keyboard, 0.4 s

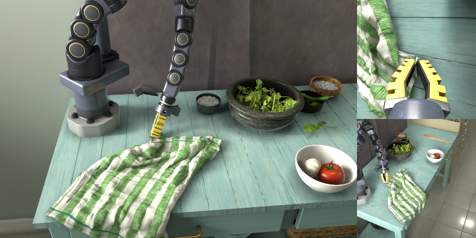R -70 645 829, -36 85 -39, -12 37 92, 0. Camera 669, 0 58 81, 100 0 0

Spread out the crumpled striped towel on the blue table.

> a2 r9 w6
